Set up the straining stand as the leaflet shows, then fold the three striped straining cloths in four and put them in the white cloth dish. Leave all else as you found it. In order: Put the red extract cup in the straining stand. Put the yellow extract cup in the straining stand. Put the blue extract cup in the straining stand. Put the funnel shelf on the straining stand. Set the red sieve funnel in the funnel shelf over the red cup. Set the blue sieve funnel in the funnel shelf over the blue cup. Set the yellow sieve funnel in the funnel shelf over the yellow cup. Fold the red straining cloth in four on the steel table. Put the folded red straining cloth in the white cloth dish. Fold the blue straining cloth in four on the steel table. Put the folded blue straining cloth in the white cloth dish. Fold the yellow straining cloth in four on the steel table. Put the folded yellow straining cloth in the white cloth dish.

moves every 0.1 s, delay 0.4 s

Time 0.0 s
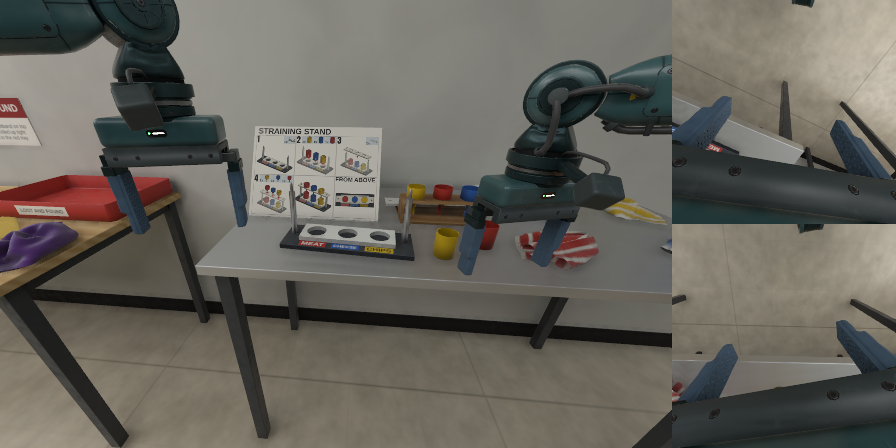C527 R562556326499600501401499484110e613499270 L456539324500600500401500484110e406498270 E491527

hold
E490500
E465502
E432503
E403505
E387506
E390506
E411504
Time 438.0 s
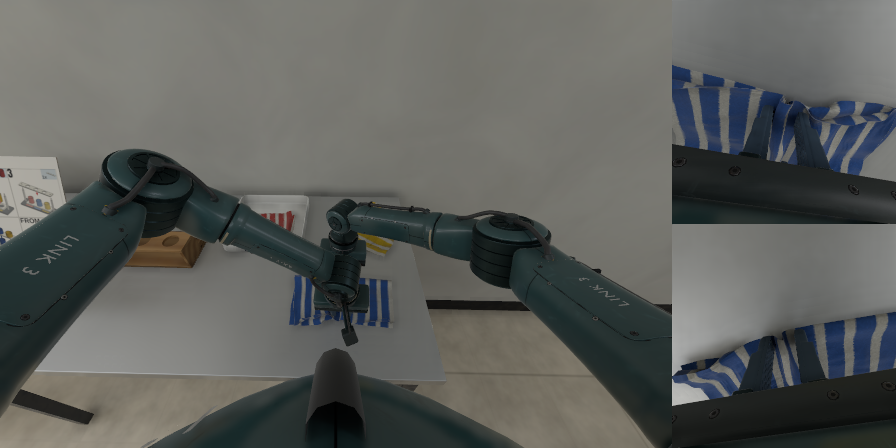C543 R506646352500600495600500493025e561567309 L505646327501598521400500507025e445547313 E500543

hold
R501502499500500501496 L500503500500500500495
hold
R500502500
hold
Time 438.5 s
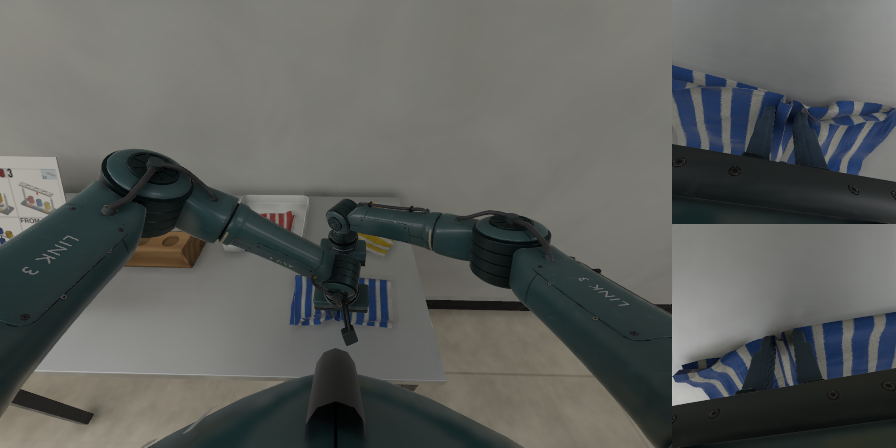C543 R506646352500600495600500494021e561567309 L505646327501598521400500507021e445547313 E500543

R500502500499500500495 L499503500500500500495
hold
hold
hold
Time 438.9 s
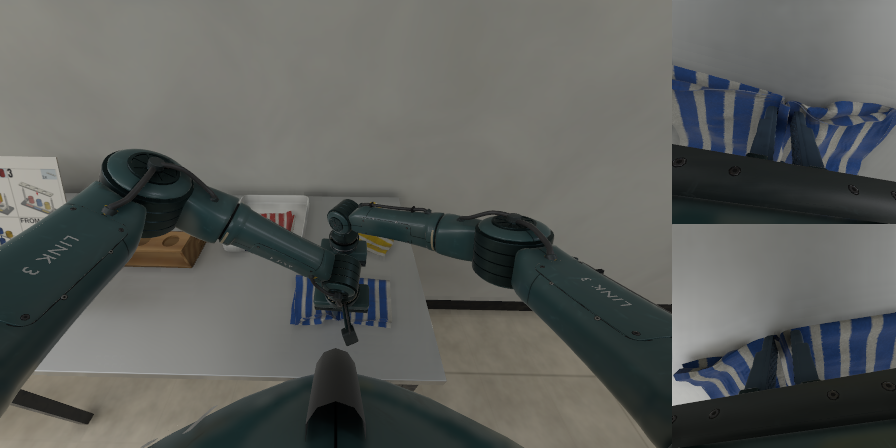C543 R506646352499600495600500494017e562567309 L505646327501598521400500507017e445547313 E500543

R500502499500500500497 L499503500499500500497
L499503500499500500497
hold
hold
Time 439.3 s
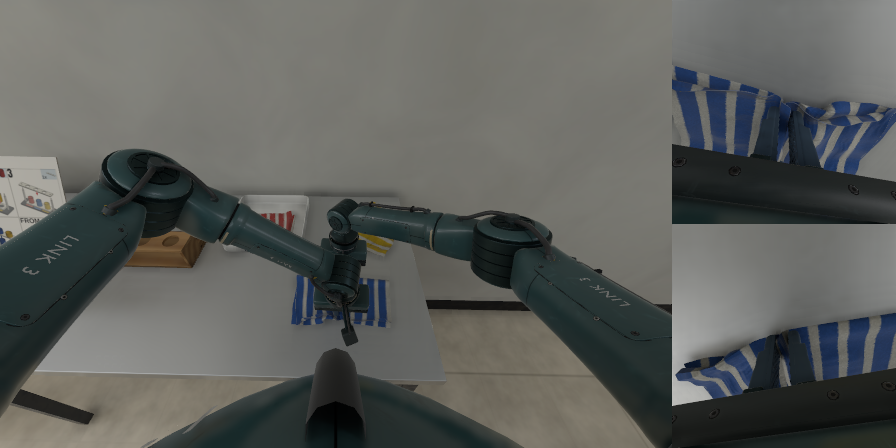C543 R506646352499600495600500494012e561567309 L505646327501598521400500507012e445547313 E500543

R500502500499500500497 L500503500500500500497
hold
R500502499500500500504
hold
R501502500500501500497 L499503500500500500497
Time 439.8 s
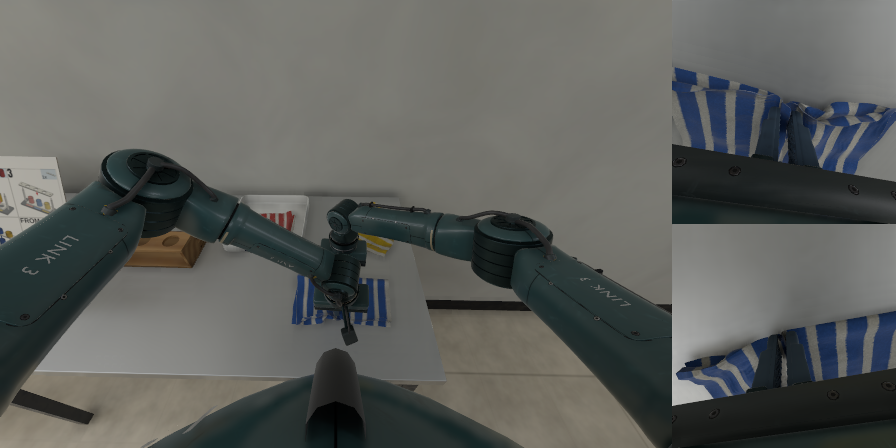C543 R506646352499600495600500494008e562567309 L505646327501598521400500507011e445547313 E500543

hold
R500502500499500500500
hold
hold
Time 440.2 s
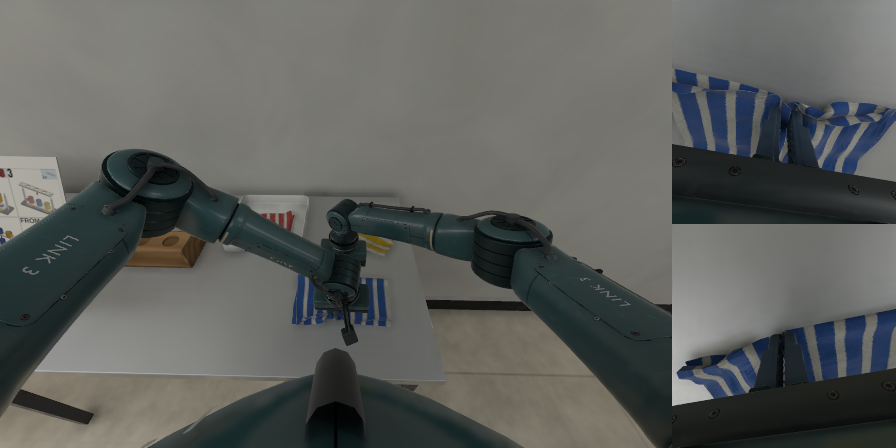C543 R506646352499600495600500494004e561567309 L505646327501598521400500507010e445547313 E500543

hold
R500502499500500500504
hold
hold
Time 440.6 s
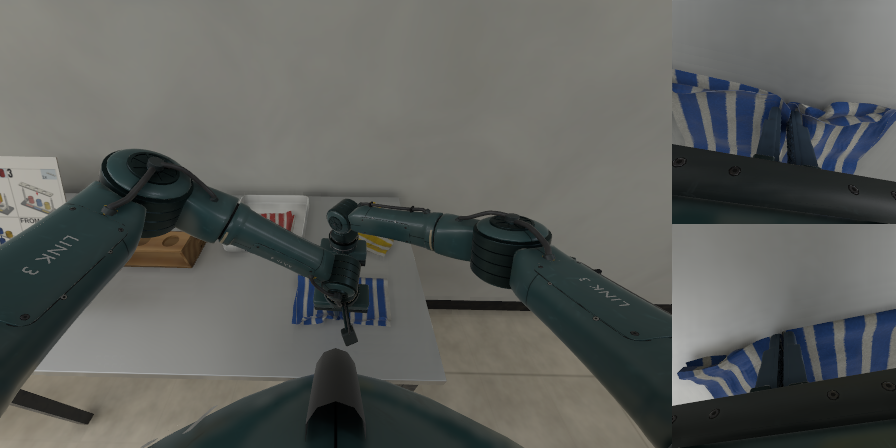C543 R506646352500600495600500493003e561567309 L505646327501598521400500507009e445547313 E500543

hold
hold
hold
L499502500500500500497
R501501500
L499501500500500500497
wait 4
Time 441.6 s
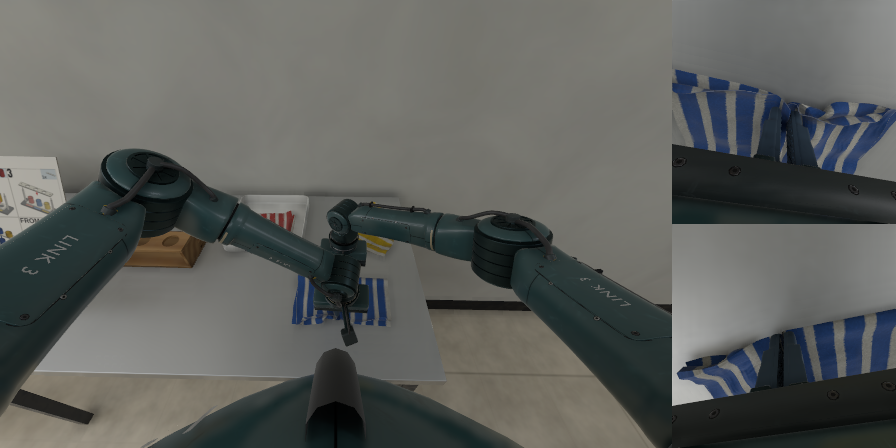C543 R506646352499600495600500493003e561567309 L505646327502598521400500507008e445547313 E500543

R500499500 L500499500
R500496500 L500497500
R500493500 L500494501
R500491500 L500491500
R499489500 L500489499
R500488500 L500488500
R500488500 L500488501
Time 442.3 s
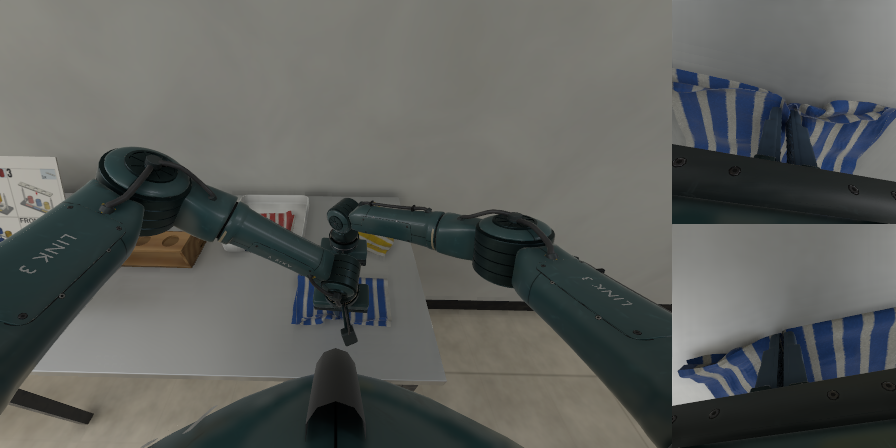C543 R507645351500600495600500493003e562567308 L505645327501598521400500507008e445546313 E500543

R500488500 L500488500
R500489500e502491503 L500489500
R500490500 L500490500
R500491500 L500491500
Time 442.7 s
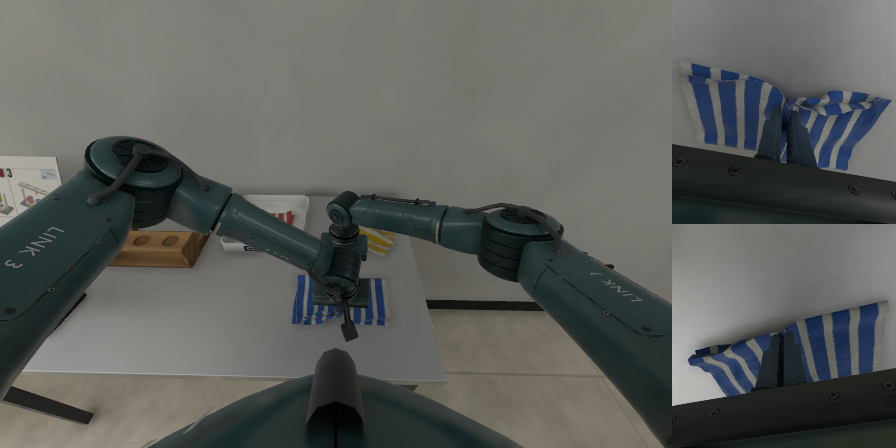C543 R507640351500600495600500493003e564565309 L505640327501598521400500507008e444543313 E500543

R500493501 L499493500
R500495500 L500495500
R500497500 L500497500
R500498500 L500498500
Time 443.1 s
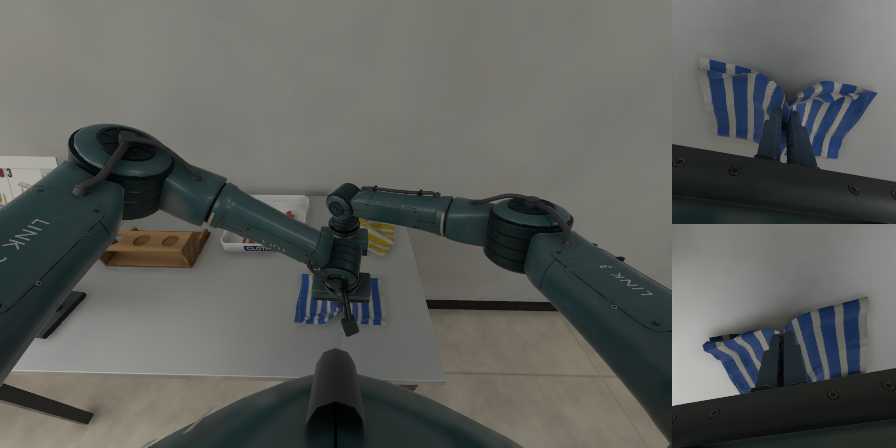C543 R506635351499600495600500493003e565561310 L505636327501598521400500507008e442540313 E500543

hold
hold
hold
R500498500 L500498500
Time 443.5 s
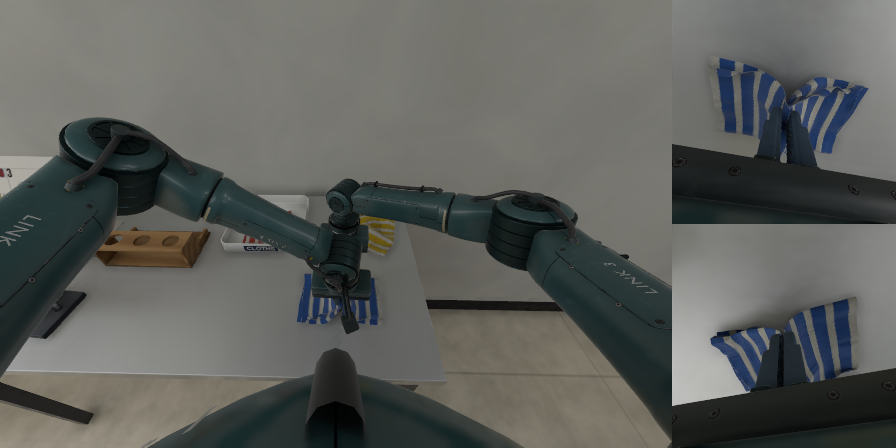C543 R506633351500600495600500493003e565560310 L505633327501598521400500507008e442538313 E500543

R500495500 L500495500
R500491500 L500491500
R500488500 L500489500
R500485500 L500486500
R500483500 L500483500
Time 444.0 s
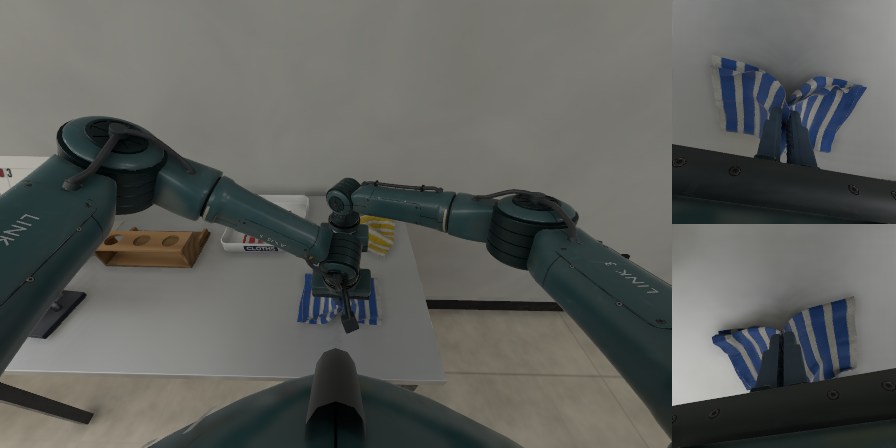C543 R506632351499600495600500493003e565560310 L505633327501598521400500507008e441538313 E500543

R500481500501500500500 L500480500
R500479500 L500479500501499500500
R500479500501500500500 L500479500e498482497
R500479500501500500500 L500479499501500500500e498483497
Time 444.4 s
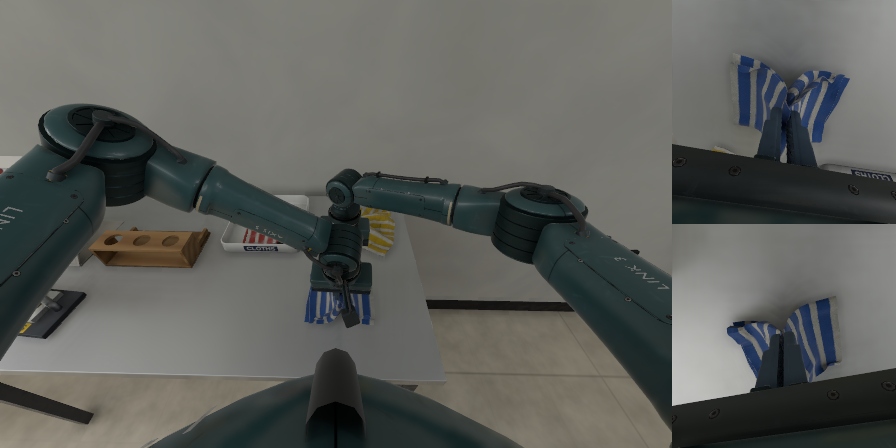C543 R506627351499600495600500493003e567558311 L505627327501598521400500507008e440534312 E500543

R500479501502500500500 L500479500502501500500
R500479500502501500500 L499479501502501500500
R501481501502503500500 L497481501503503500500
R500483501503505500500e503488501 L496483501504505500500
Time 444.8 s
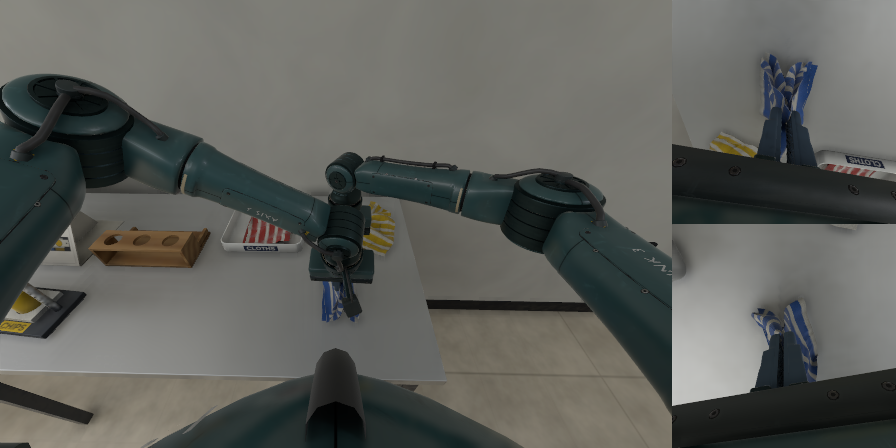C543 R506617351499600497600500493003e569553312 L505617327501597522400500506008e439528311 E500543

R500485501503506500500 L495486502504506501500
R500488501503507501500 L494488502504507501500
R500490502503507501500 L495490503504507501500
R500493501503506501500 L496492502503506501500
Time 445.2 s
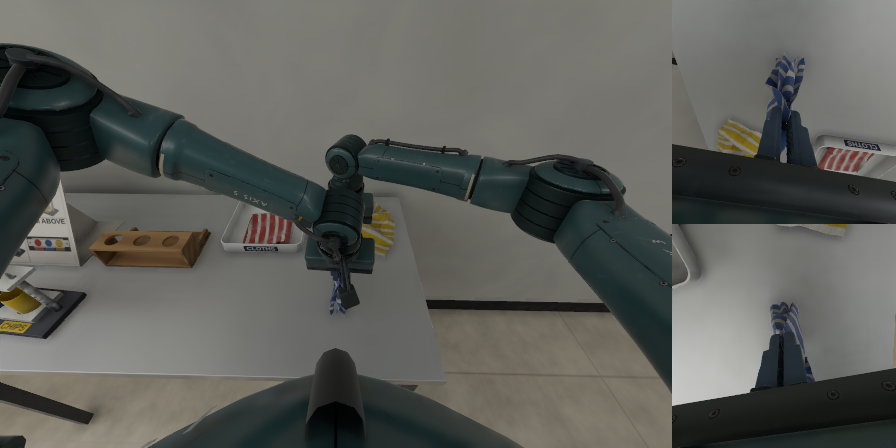C543 R507609351499600500600501490003e571549312 L504609327502596526401500510008e436522310 E500543

R500495501502504501500 L496494502502504501500
R500496501501503500500 L497496501502503500500
hold
R500499500
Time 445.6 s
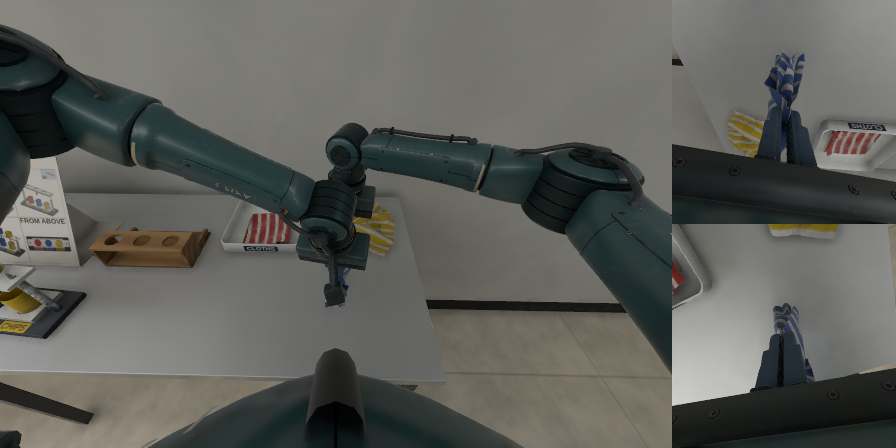C543 R506603352498600505598503480003e572545312 L502604328504595532402497520008e433518308 E500543

hold
L500500500
hold
hold
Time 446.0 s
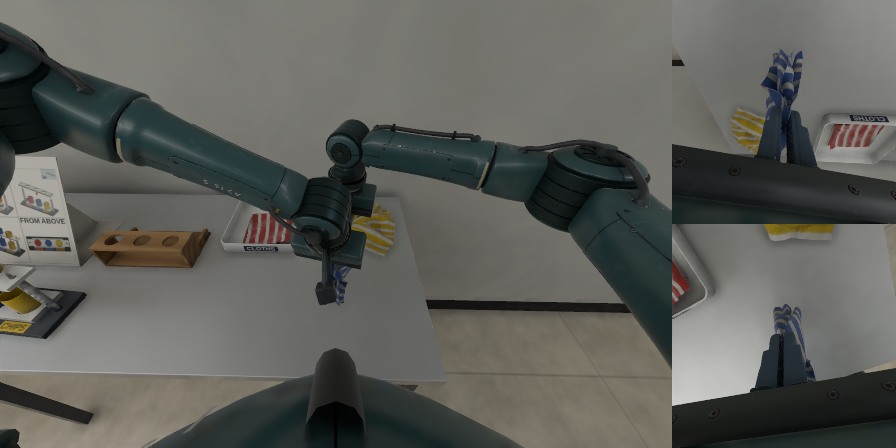C543 R507602352498600507597503477003e573544312 L501602328505594534403497524008e431516307 E500543

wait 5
B500502500
B501506500
B502511500
B503516500
B504520501
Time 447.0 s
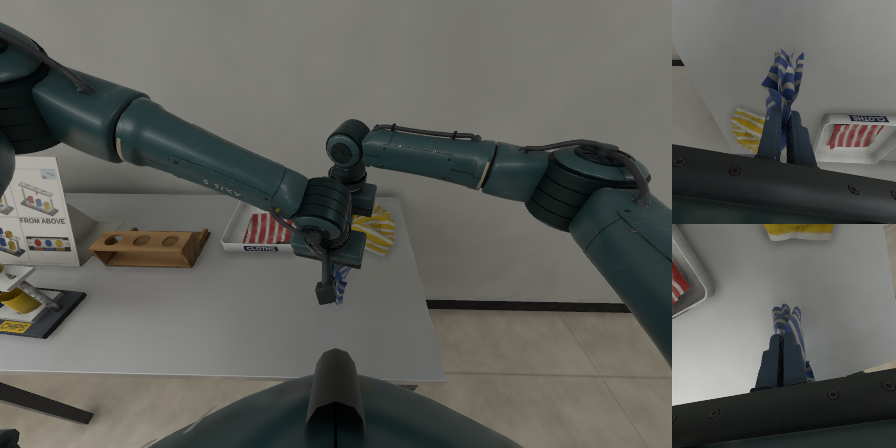C543 R507602352498600507597503477003e573544312 L501602328505594534403497524008e431516307 E500543

B505524501
B506528500
B506532500
B506534501
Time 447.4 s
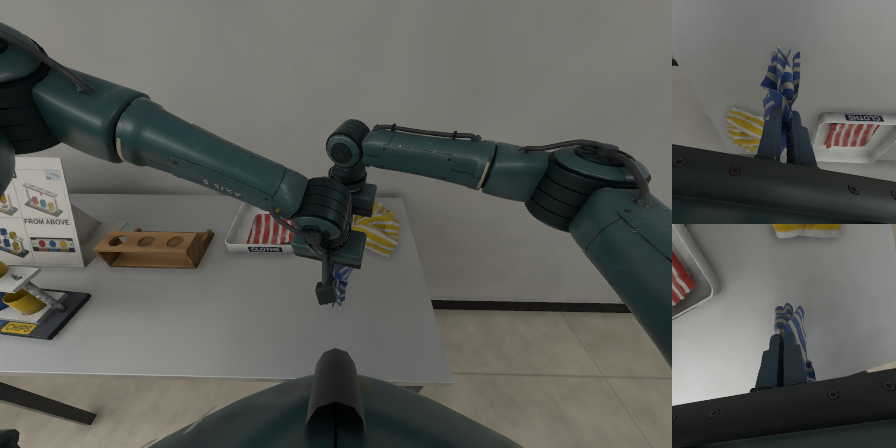C543 R507602352498600507597503477003e573544312 L501602328505594534403497524008e431516307 E500543

B507535501
B507535501
B507536501
B507535501
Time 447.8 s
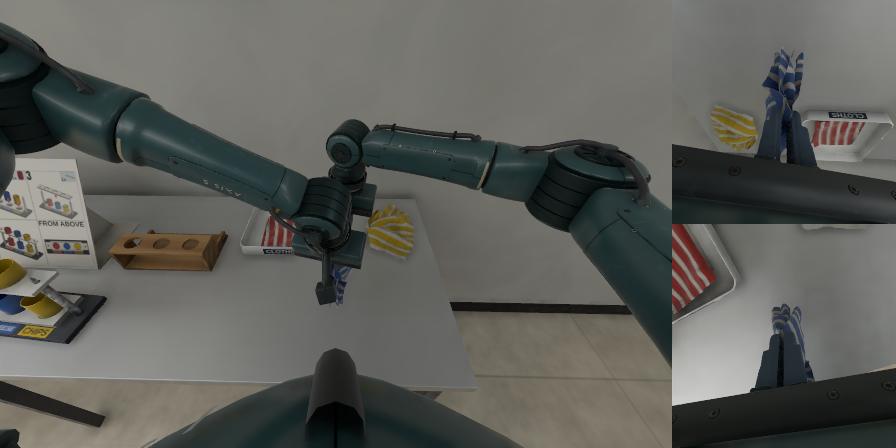C543 R507602352498600507597503477003e573544312 L501602328505594534403497524008e431516307 E500543

B507534500
B506531500
B505529500
B505526501
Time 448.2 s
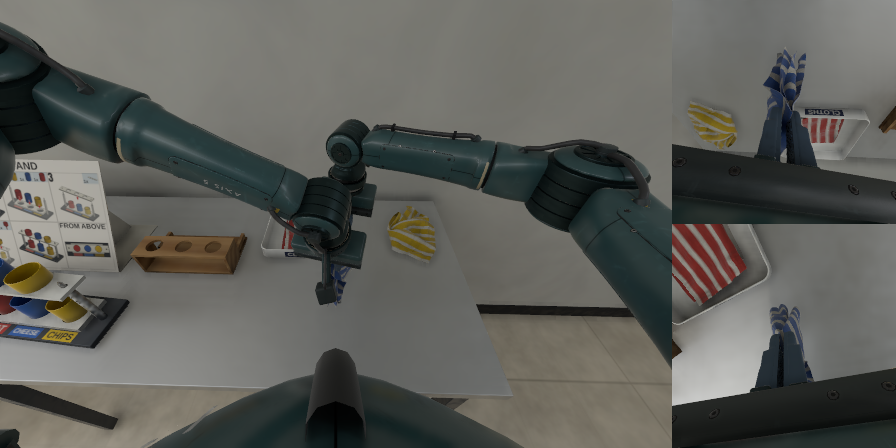C543 R507602352498600507597503477003e573544312 L501602328505594534403497524008e431516307 E500543

B504522501
B503517500
B502513500
B502508500
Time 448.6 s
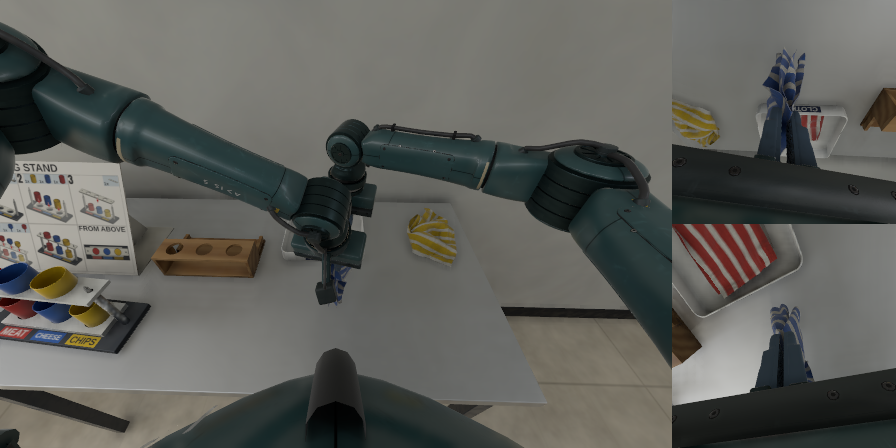C543 R507602352498600507597503477003e573544312 L501602328505594534403497524008e431516307 E500543

hold
hold
hold
hold
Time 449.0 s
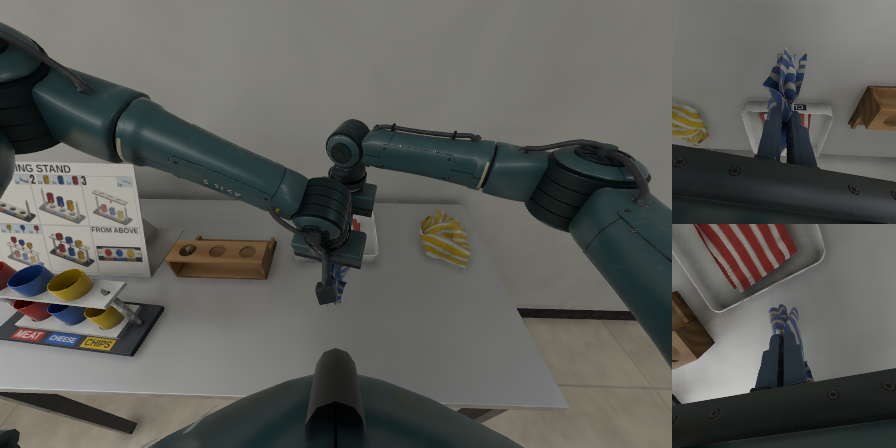C543 R507602352499600507597503477003e573544312 L501602328505594534403497524008e431516307 E500543

R499500500
hold
hold
hold
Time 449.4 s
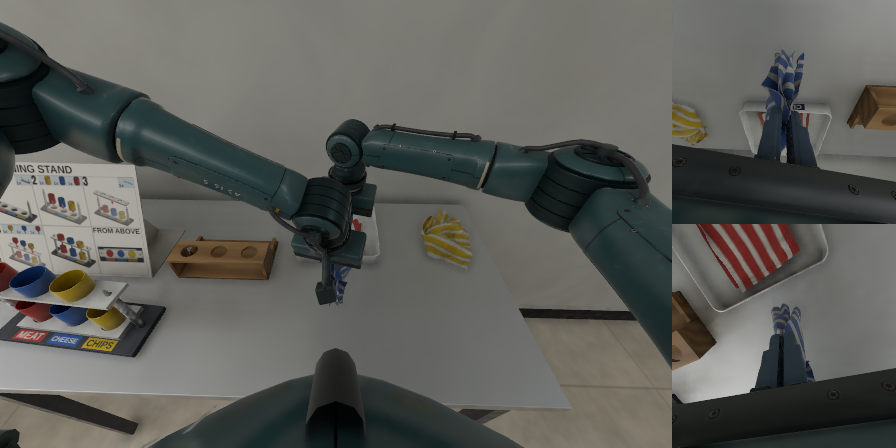C543 R507602352498600507597503477003e573544312 L501602328505594534403497524008e431516307 E500543

hold
hold
hold
hold
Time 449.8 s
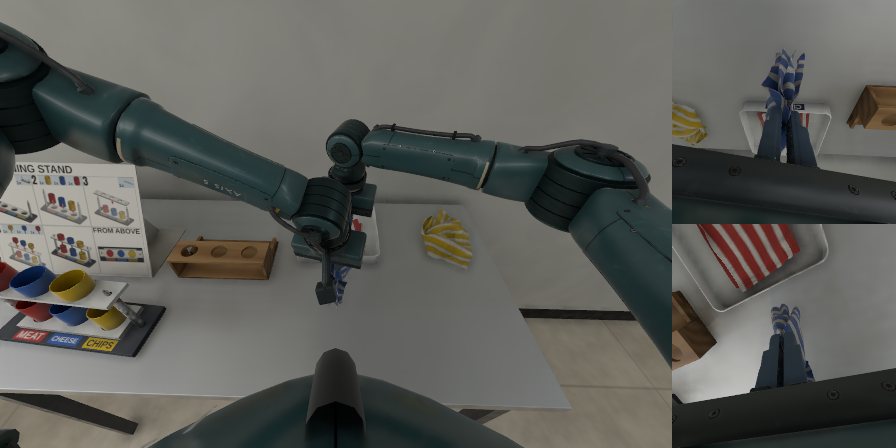C543 R507602352498600507597503477003e573544312 L501602328505594534403497524008e431516307 E500543

hold
hold
hold
hold
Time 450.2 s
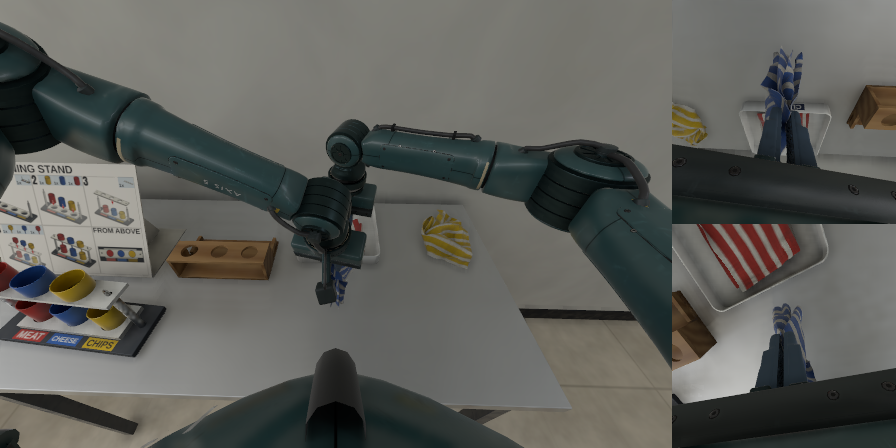C543 R507602352498600507597503477003e573544312 L501602328505594534403497524008e431516307 E500543

hold
hold
R500500500501501500500 L500500501501501500500
R501499501501502500500 L499499501501502500500
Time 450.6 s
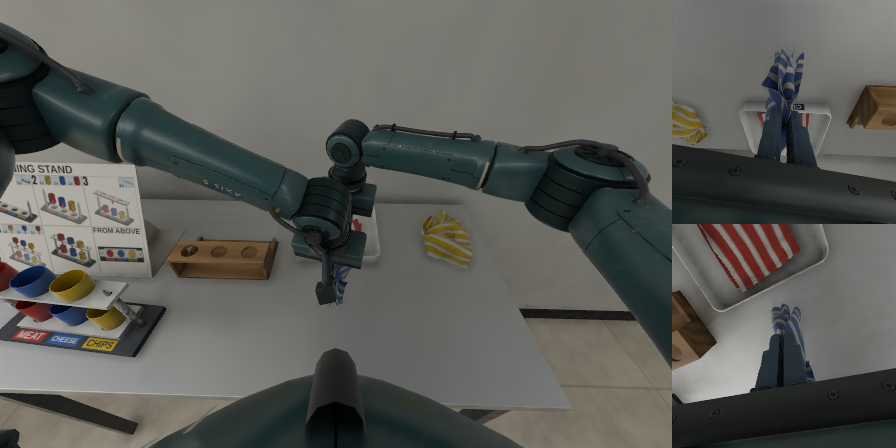C543 R507602352498600507597503477003e573544312 L501602328505594534403497524008e431516307 E500543

R502499501501503501500 L498498501502503501500
R502498501502504501500 L498498502502504501500
R502498502503506501500 L498498503503505501500
R503498503504507502500 L498497505504506501500
R504497504504508502500 L497496506505508502500
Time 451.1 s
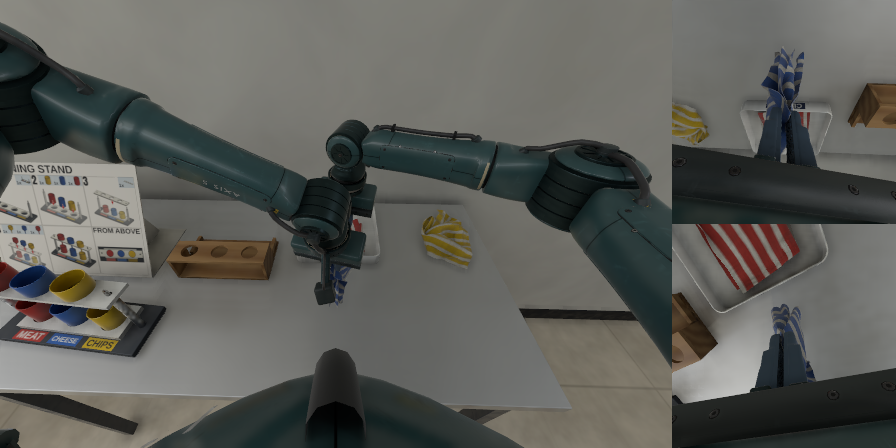C543 R507602352499600508597503475003e573544312 L500602329506594535403497525008e431516307 E500543

R504497504504508502500 L497496507506509502500
R504496504506509503500 L496497508506510503500
R504496505506511504500 L495496509507511503500
R505496506506512505500 L496496511508511504497
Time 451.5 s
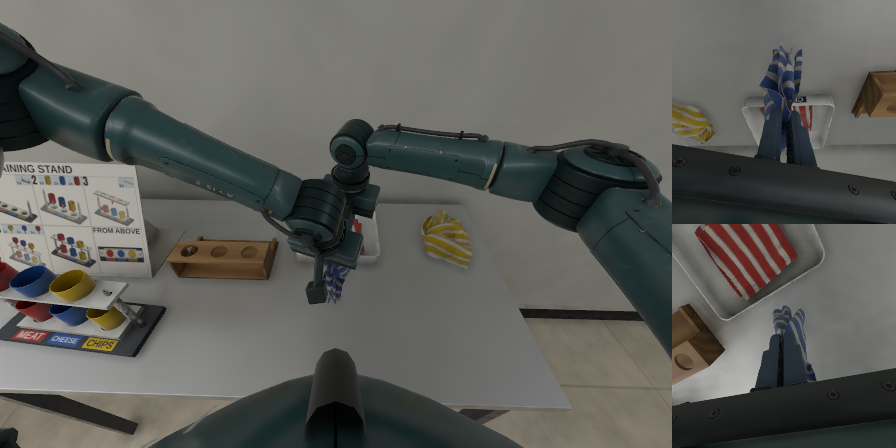C543 R508601353497599512594507467003e576544311 L500601330507592538406494532008e430515307 E500543

R505497507507512505500 L496497512508511504500
R505497507507511505500 L496497513508512504500
R505497507507511506500 L495497514508512505500
R505498507507511506500 L496497515508511506500
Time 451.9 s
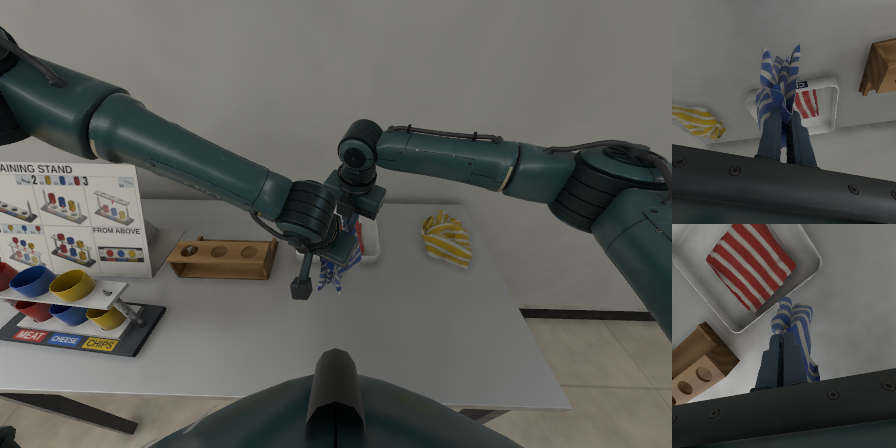C543 R510599355495598521588514455003e580544310 L498599334510588546412486546008e427513306 E500543

R505498507507511506500 L497497515508511506500
R505498507507511507500 L497498516508511506500
R504498507507510508500 L496498517508511506497
R504498508508510508500e509503496 L497498517508510507500
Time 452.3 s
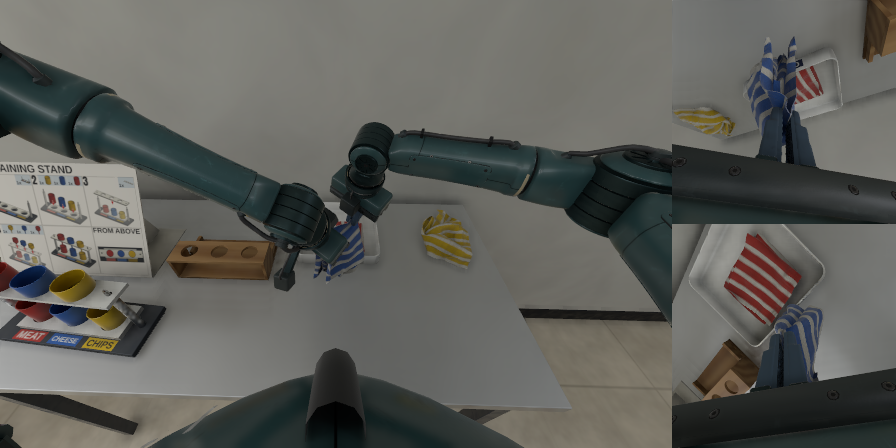C543 R512598358491594532577527442003e585544309 L496598340513583554423474558006e426512305 E500543

R504498509508510508500e509502496 L498497518508510507500e498503501
R503498509508509508500 L498498519508510507500e494508502
R503499511508509509500 L497498521508510507497e496508502
R503499512508509509500 L498498522508510508500e497508502
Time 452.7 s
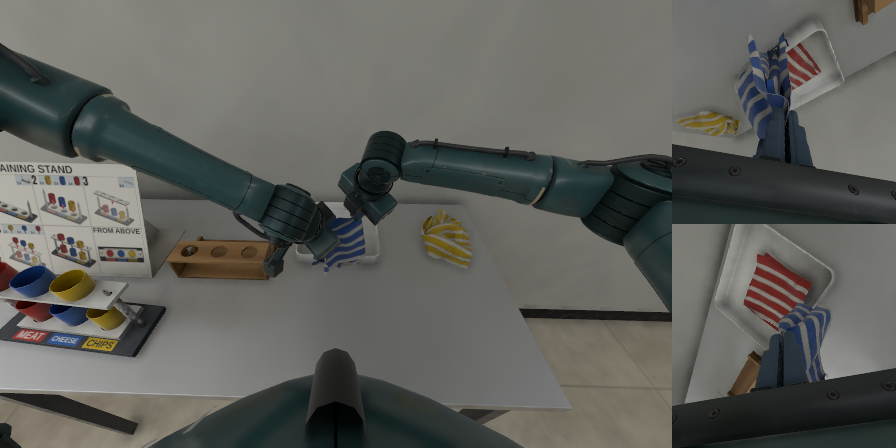C543 R514597361488589544563541434003e590546307 L494597347515577562437460566002e425512304 E500543

R503499513508508509500 L499499523509509508500e497511503
R503499516508508509500 L499499526509508508500e500508503
R502499518508507508500 L498499528508508508500
R501501520508506507500 L499500529507507507500
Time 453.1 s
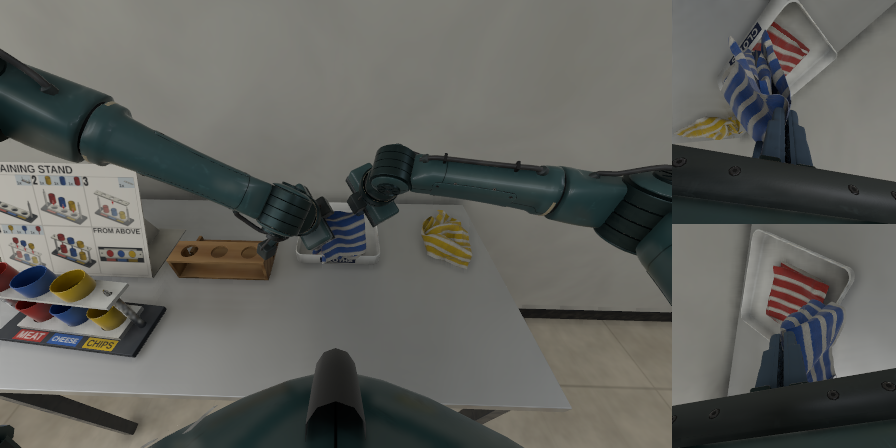C543 R515596366484581557547557432003e593549305 L493596355517571568453445569002e424514305 E500543

R501502521508506507500 L499502528507505506500
R501503522506505506500 L499503528506504505500
R500504522505504504500 L500505528505504505500
R500506522505503504500 L500505526505503504500
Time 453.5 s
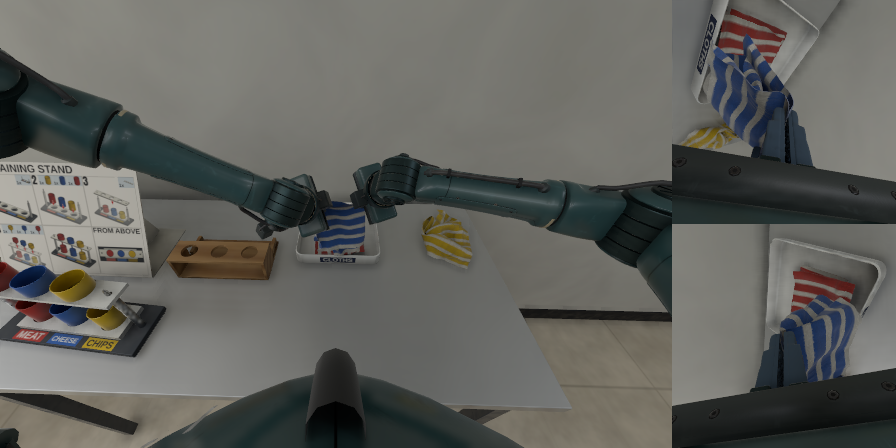C543 R517596373482571568531570435003e595553304 L493596367519564574470431566002e424517306 E500543

R500506522505503504500 L500506525504503503500
R500505520503502503500 L500505523503502503500
R500505519503502502500 L499505522503502503500
R500506517503502502500 L500505520503501502500
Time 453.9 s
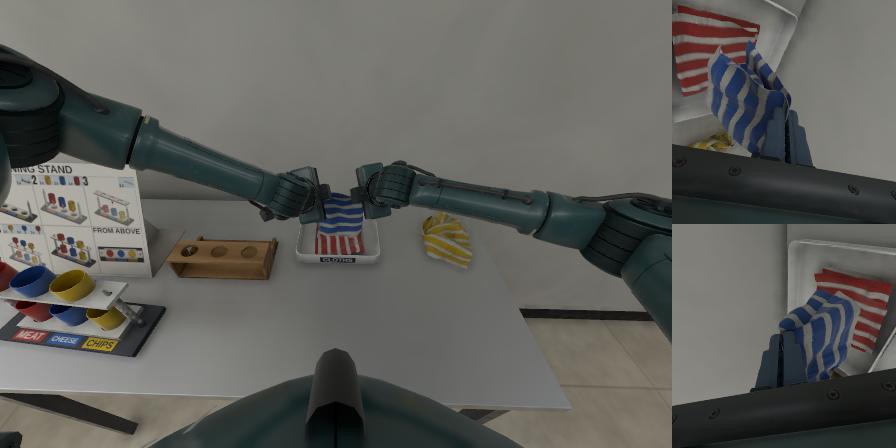C543 R517597382481563576519578440003e593557304 L492597380519559579481424562002e429520308 E500543

R501505515503501502500 L500505518503501502500
R501504514502501502500 L500504516
R500504513502501502500 L500504514501501501500
R500503511 L499503513502501501500
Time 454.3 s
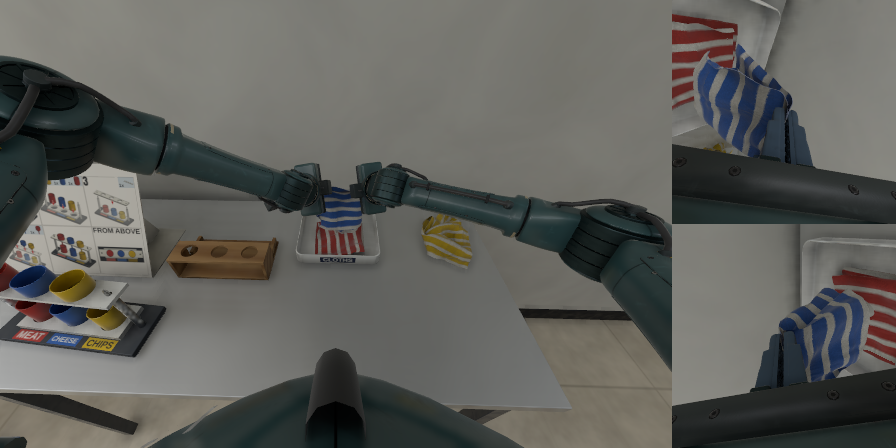C543 R517600392481557580513582444003e588561305 L492600390519556581487420558002e433525310 E500543

R500503509 L500503511
R500502508501501501500 L500503508501500501500
R500502507 L500502507
R500501505 L500501506501500501500
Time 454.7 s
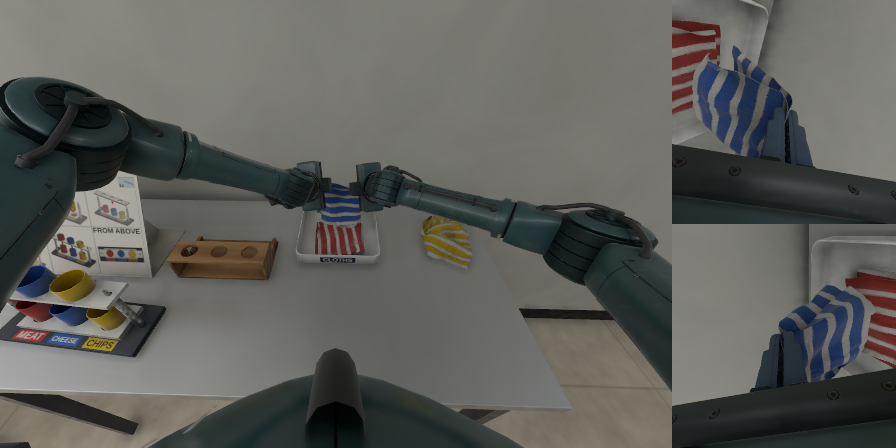C543 R517602398481554582510584447003e585563305 L492602398519554582490418556002e436529311 E500543

R500501504501500500500 L500501504
hold
hold
hold
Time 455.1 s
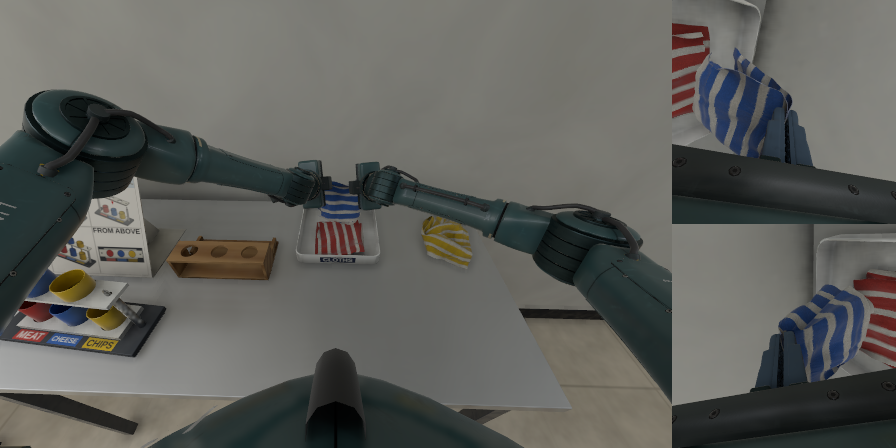C543 R517603402481553583509585448003e582564306 L492603402519552583491417555002e439532312 E500543

hold
hold
hold
hold
